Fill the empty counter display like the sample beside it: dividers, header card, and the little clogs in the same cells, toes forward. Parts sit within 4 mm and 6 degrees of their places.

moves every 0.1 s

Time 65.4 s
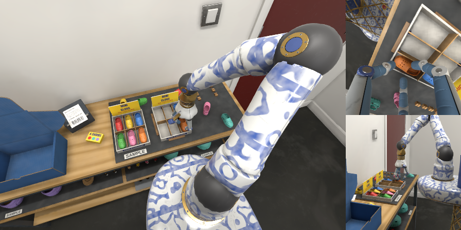C556 R512667352499600500471500596039t500473647i524514646m476514646e559548315 E483556

R500484501501501500500i501500500
R500480503502502500500e501492484
R499472509505507501500
R498467517508513502500
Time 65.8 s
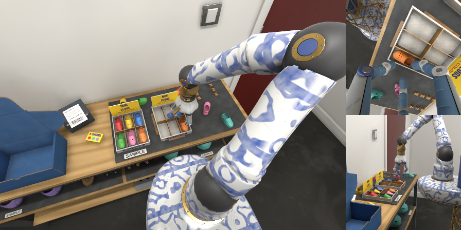C556 R512658354498600504475496597039t500473647i524514646m476514647e558543308 E483556

R497467528511522504500
R496471538513529507500
R495479545512533510500e486493495
R495486547509534511500e491500509
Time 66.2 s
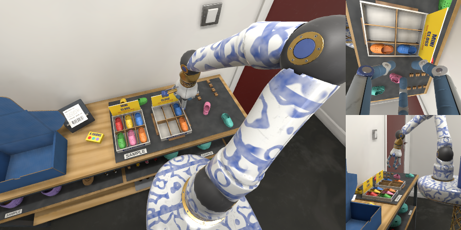C556 R510646372494597523520479596039t500473647i524514646m476514647e552538301 E483556

R495494549504535512500e497509524
R495501550499535513500
R495508550493534512500
R495515549488533511500
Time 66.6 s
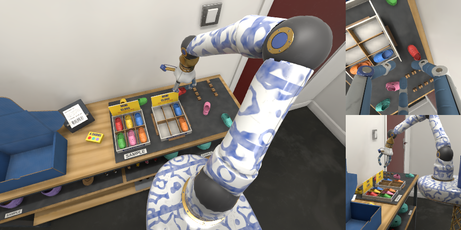C556 R508646392488597522566491575039t500473647i524514646m476514647e552544314 E483556

R495525546484530510500
R496533541482527508500
R497538530485520504500e495547545
R497537518490513502500e496538532
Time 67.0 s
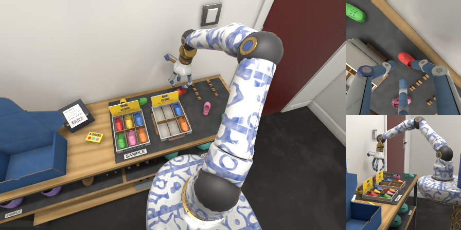C556 R506657405483598505586512549039t500473647i524514646m476514647e551563335 E483556

R499529508495507501500
R500520503
R500510501
hold
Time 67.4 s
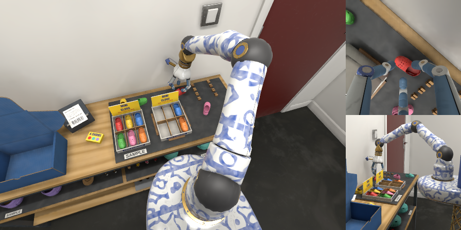C556 R506666408483598501589515543039t500473647i524514646m476514647e550570341 E483556

hold
hold
R500506499
R500512499t500504500i498499500m502499500
R500514499500499500500t500506500i493496500m507496500
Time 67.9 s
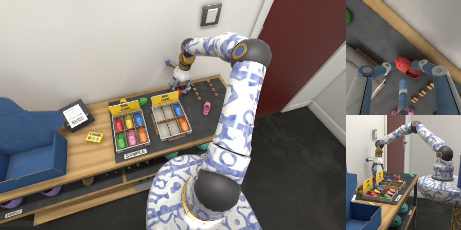C556 R506670408483598502589515543037t500475647i524514646m477513647e550571341 E483556

R500512500t500506500i491495500m509495500
Rt500506500i496498500m504498500
R500502500t500505500i496498500
Rt500503498i496498498m504498498
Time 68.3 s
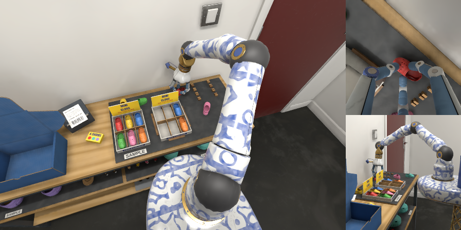C556 R506672408483599502589515544025t500481647i519510647m481510647e550572342 E483556

Rt500503498i494497497m507497497
hold
Rm506498498
hold
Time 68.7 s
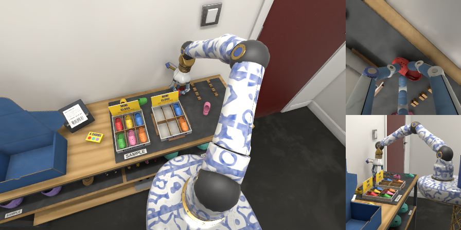C556 R506672408483599502589515544021t500484645i518509646m482509646e550572342 E483556

hold
hold
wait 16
R500494500
R500487500
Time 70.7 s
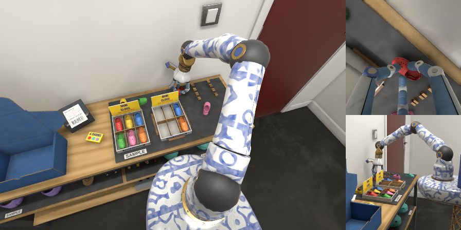C556 R506670408483599501588515544021t500484645i518508646m482509646e550572342 E483556

R499475499501499500500
R498466496503497499500e502481487
R495457489506491499500
R491452482509485498500
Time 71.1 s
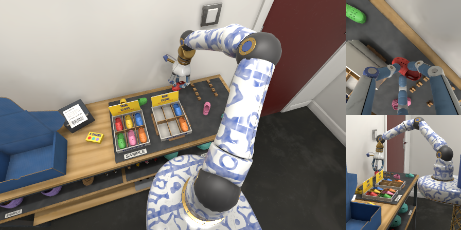C556 R504655405484598507584511553021t500484645i518508646m482508646e550564336 E483556

R485454474513477496500
R481461467515470494500
R479471463513465492500e497468463
R478479461509463491500e497477470
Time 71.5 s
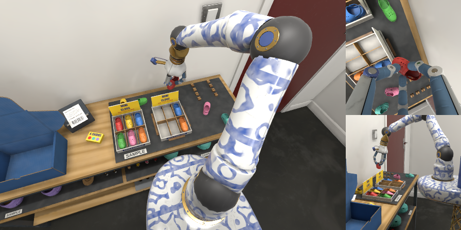C556 R497641392487597520554490584021t500484645i518508646m482508646e549547320 E483556

R477488462504462490500e497486480
R477496461500462490500e498494491
R478504463495462491500
R479511465491463492500
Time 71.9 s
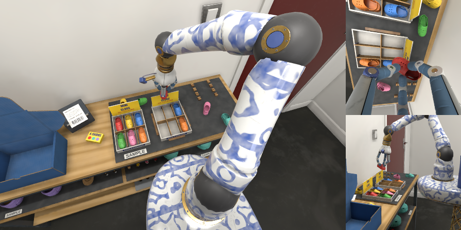C556 R488640375491599514501486599021t500484645i518508646m482508646e547543315 E483556

R481522470489468494500
R485531476489475496500
R491538486492485498500e499524530
R496540494e498521525
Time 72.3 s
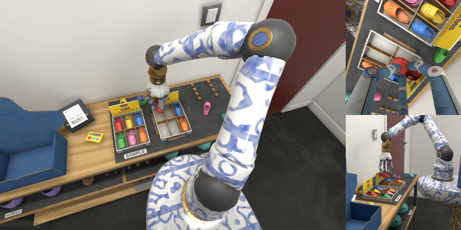C556 R482653366495600499470499596021t500484645i518508646m482508646e547551326 E483556

R499534499499499500500e497515518
R500524500e497510511
R501512500e499505505
R501504500
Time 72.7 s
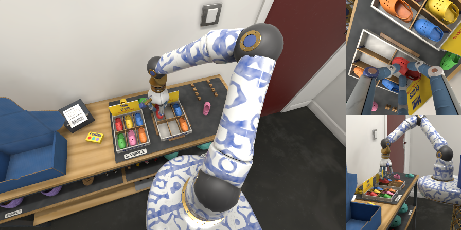C556 R483662366495600499470500595021t500484645i518508646m482508646e546556331 E483556

hold
hold
R500505500
R500511499
R500514500
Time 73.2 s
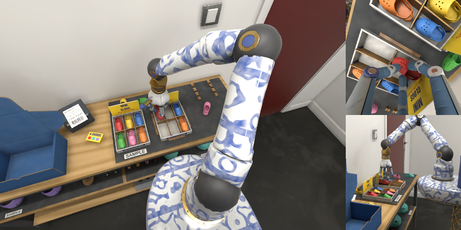C556 R483664366495600499470500596021t500484645i518508646m482508646e545557332 E483556

R500514500
R500513500
R500510500
R500505500t500498500i497500499m503500499
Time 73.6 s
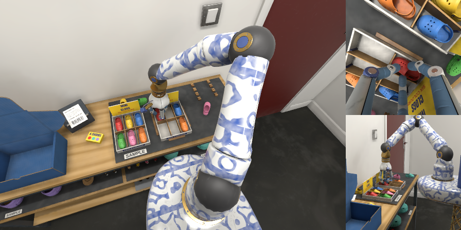C556 R483670366495600499470500595021t500484645i518508646m482508646e544559335 E483556

Rt500494501i501502500m499502500
Rt500492502i503504501m497504501
Ri503504501m497504501
Rt500496501m497503501
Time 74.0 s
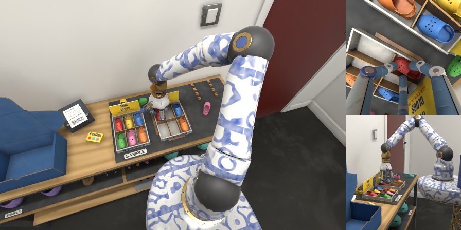C556 R482670366495600499470499595030t500477647i520511647m481511646e544560335 E483556

Rt500498500m496503500
hold
hold
R500499500m497502501
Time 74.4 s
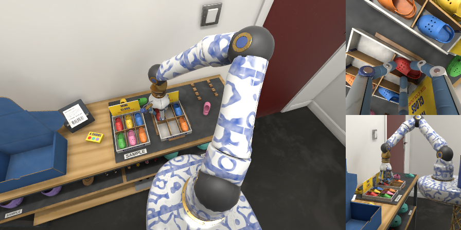C556 R482670366495600499470499596034t500475647i521513647m479513646e544559335 E483556

hold
R501498500
R501498500
R500498500m498500501
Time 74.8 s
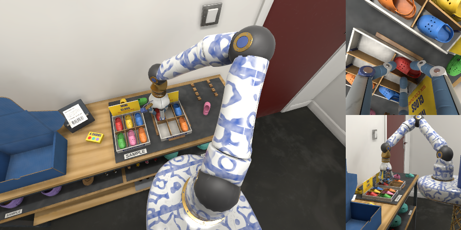C556 R483669366495600499470499596035t500475647i521513647m477514647e544559334 E483556

Rm500499501
Rm501499500
Rm502499499
Rt500497500i502501500m499500499
R500497500i503501500
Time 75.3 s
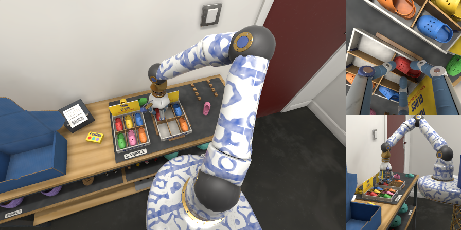C556 R482669366495600499470499595036t500473647i522513647m477513646e544559334 E483556

R500494500m498501500
R501490500
R501488500501499500500
R504487501503495500500e507494492
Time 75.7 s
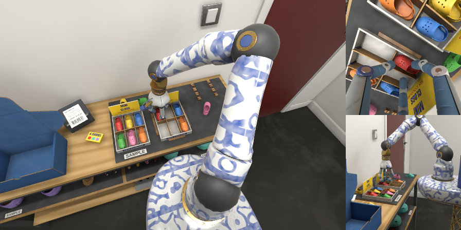C556 R483665366495600500469498595040t500472647i524514647m476514647e545557332 E483556

R509486502505488500500
R518487504509480499500
R524490505512473498500
R527492506514468496500e520488477
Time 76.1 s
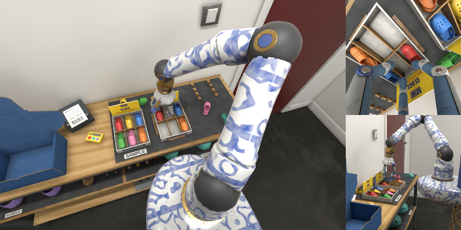C556 R489660368494599510446488583040t500472647i524514647m476514647e550552326 E483556

R530494507514465495500e521490477
R531496507513464493500e520492479
R531496507512464491500e519494480
R531498508510464489500e520498483
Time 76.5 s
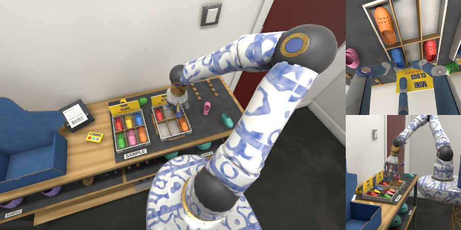C556 R503658372494596528408483537040t500472647i524514647m476514647e559549317 E483556

R532499508508464488500e520501485
R532499508506464487500e521504487
R531500508504464487500e522507489
R531501509502464486500e523510492
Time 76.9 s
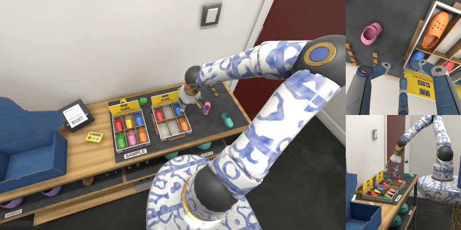C556 R517658376495594533401500485040t500472647i524514647m476514647e568551311 E483556

R532502509501464485500e523513495
R532503509498464485500e523516497
R531503510496464486500e522518500
R530505510494464487500e521521502
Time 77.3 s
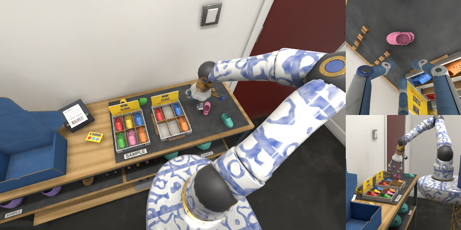C556 R530660380498596528424517438040t500472647i524514647m476514647e578558309 E483556

R530507509492465487500e518522506
R529509509491466488500e515523508
R526510508491469491500e512522510
R519513506493477493500e508518510
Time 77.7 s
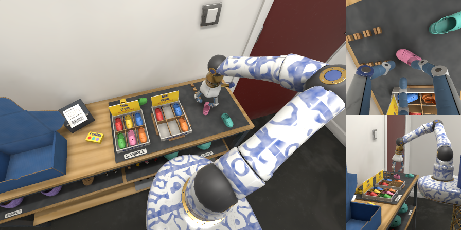C556 R541663383501599516462515409040t500472647i524514647m476514647e585567312 E483556

R512513504496485496500
R505509502498493498500
hold
R500500500500500499500
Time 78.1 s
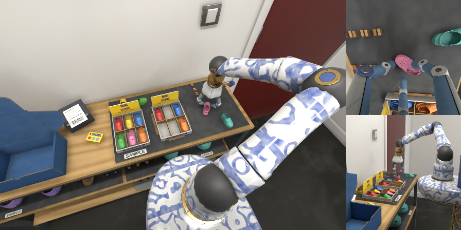C556 R544667383502599513471514405040t500472647i524514647m476514647e586571315 E483556

hold
R500501500
R500505500
R500511500t500503500i497499500m502499500
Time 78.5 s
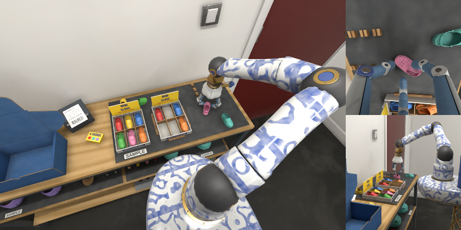C556 R544668383503599513471514405040t500472647i524514647m476514647e586571315 E483556

R500513500t500509500i495498500m507496500
R500511500t500505500m509495500
R500506500t500505500i495497500m505498500
Rt500504500i495497500m504498500
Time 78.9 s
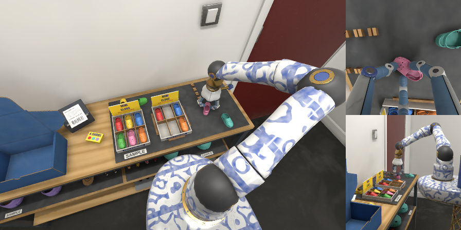C556 R544672384503599513471514405027t500479647i520511647m482510647e586573317 E483556

R500501500t500502499i497498499m503499499
R500501500t500503498i494497497m506497497
Rt500502498
Rt500502499
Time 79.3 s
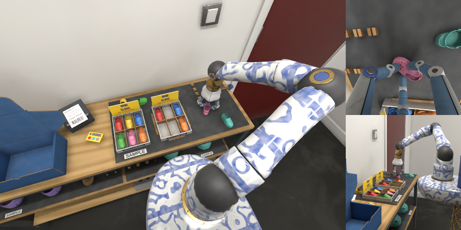C556 R544672383503599513471514405022t500483645i519510646m483508646e586573317 E483556

Rm506498498
hold
hold
R500494500
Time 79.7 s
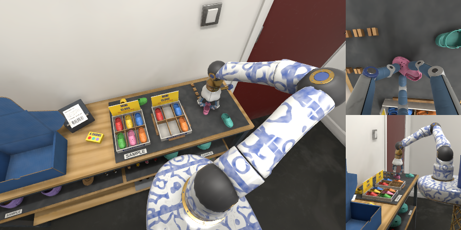C556 R544672383503599513471514405022t500483645i519509646m483508646e586573317 E483556

R499487499501501500500
R495479496502507501500
R491476492504516503500e496482486
R485478487506526506500
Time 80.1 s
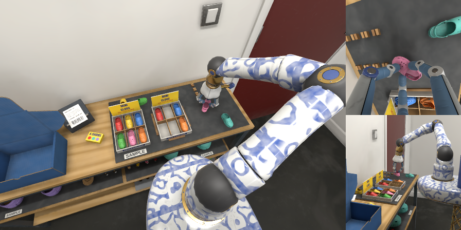C556 R541663381503598517457517411022t500483645i519509646m483507646e585567313 E483556

R481482483508533508500
R477487481507537510500
R476490480506539511500e481473486
R476493480504540512500e480475488
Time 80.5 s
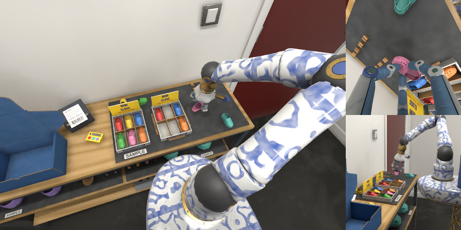C556 R532658374501597526416515448022t500483645i519509646m483507646e578555306 E483556

R477494480503540512500e477476490
R476495481501540513500
R476497481499540513500
R476498481497540512500
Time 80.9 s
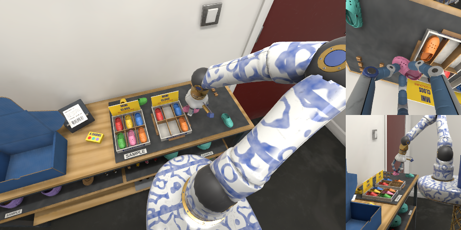C556 R522657365499596527400498503022t500483645i519509646m483507646e567546303 E483556

R476499481496540511500
R477500481494539510500e479490502
R477501481493539510500e482494505
R477502482491540508500e483497508
